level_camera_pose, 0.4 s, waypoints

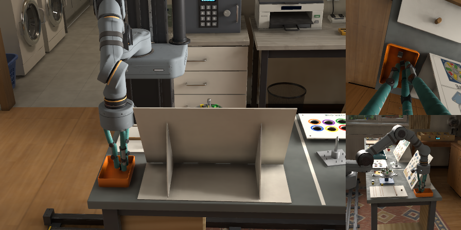R -181 759 1206, 0 100 0, 57 0 82, 17. Base. Camera 1593, -2 45 90, 100 4 0
R455690552500600500557500582017 B500500500

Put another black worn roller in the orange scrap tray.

R455691552500600500557500582013
